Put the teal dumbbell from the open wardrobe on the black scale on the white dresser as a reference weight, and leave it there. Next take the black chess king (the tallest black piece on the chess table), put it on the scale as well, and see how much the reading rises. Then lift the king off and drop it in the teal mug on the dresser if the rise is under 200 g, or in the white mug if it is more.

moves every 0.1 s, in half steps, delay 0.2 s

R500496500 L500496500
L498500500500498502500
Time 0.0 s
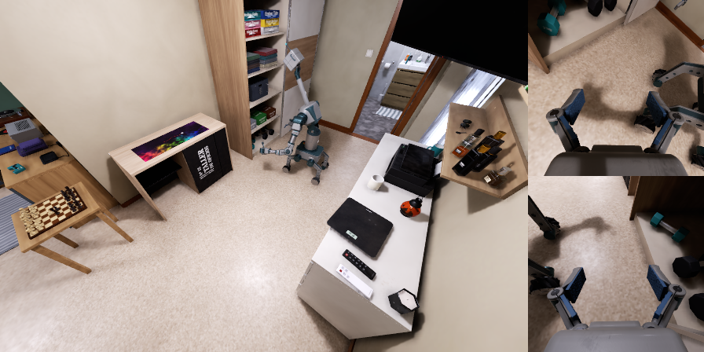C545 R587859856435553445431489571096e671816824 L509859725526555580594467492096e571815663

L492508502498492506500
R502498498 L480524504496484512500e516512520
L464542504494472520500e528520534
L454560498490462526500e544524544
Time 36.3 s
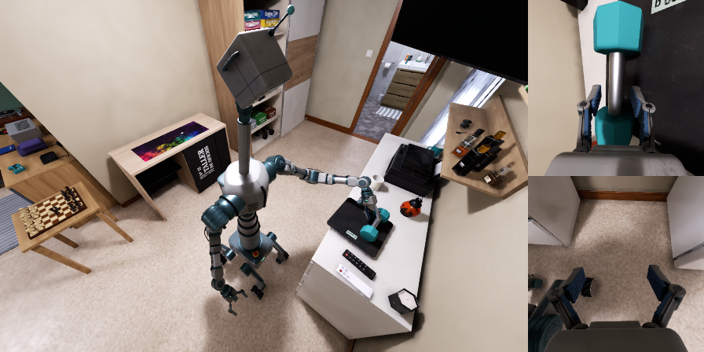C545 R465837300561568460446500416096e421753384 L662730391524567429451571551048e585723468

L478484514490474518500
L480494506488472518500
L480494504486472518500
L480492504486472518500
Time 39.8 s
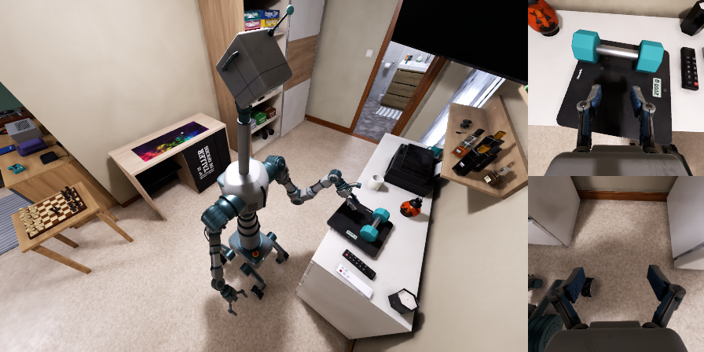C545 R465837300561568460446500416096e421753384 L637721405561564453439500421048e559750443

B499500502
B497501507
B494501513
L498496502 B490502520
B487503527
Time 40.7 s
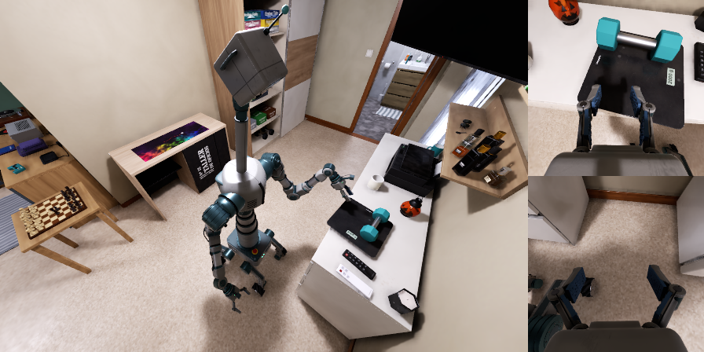C545 R471837305565568467455500411096e419753384 L632721427565564459447500415048e548750459

B473505557
B471505562
B469505566
B466505570
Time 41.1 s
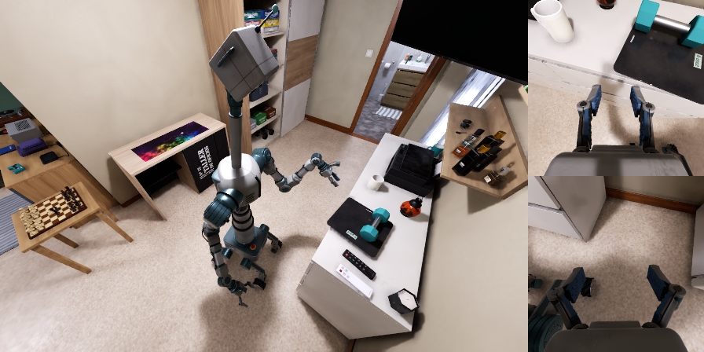C545 R479837313569568476468500405096e416753384 L620721457570564469459500409048e536750475

B465505573
B464505576
B462506579
B460506582
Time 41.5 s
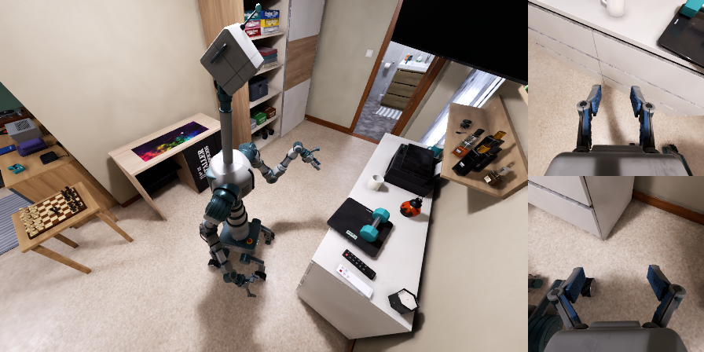C545 R488837327573568491488500401096e412753384 L596721498575564484479500402048e510750497

B461506582
B460506583
B460505583
B460505583
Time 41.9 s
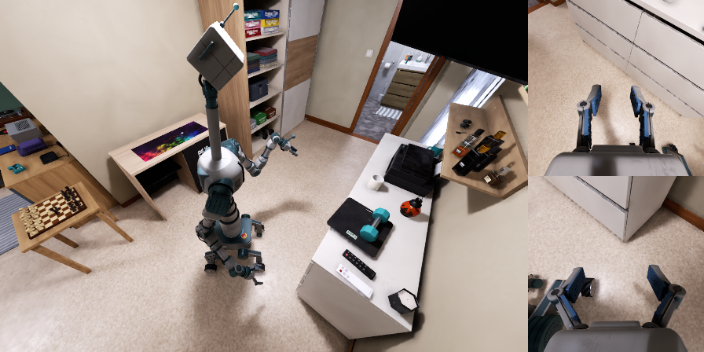C545 R495837345573568509513500401096e407753381 L558721537577564503504500400048e474750515

B460506583
B461506582
B462505580
B463505577
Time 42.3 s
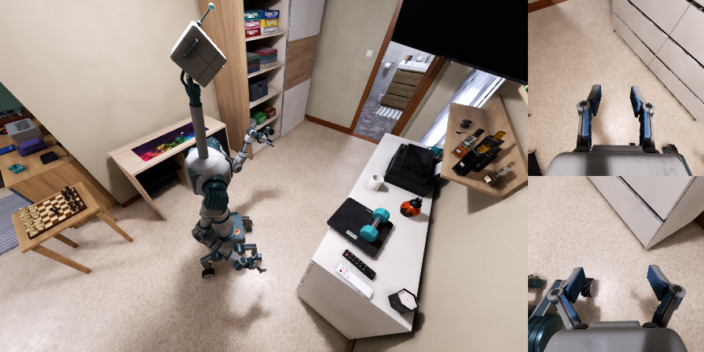C545 R497837365568568527538500407096e403754378 L510721567574564522529500404048e434750524

B465505574
B467505570
B468505566
B470505562
